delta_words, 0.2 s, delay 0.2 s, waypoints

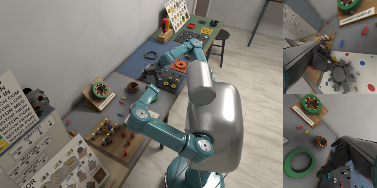R 59 938 1071, 0 100 0, -87 0 50, 72, tips 16 -12 123, 15 106 124, 6 43 74. L -36 1013 805, 3 100 1, 94 -3 33, 3, tips 15 -34 124, 16 -58 125, 7 -45 62. Base. Camera 1062, 0 71 70, 100 0 0

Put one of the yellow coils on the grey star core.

R right 0 tipaway 0 open 1t500501500i500501500m500500500 L right 2 cw 1 open 3t500503500i500497500m500501501 B500499500
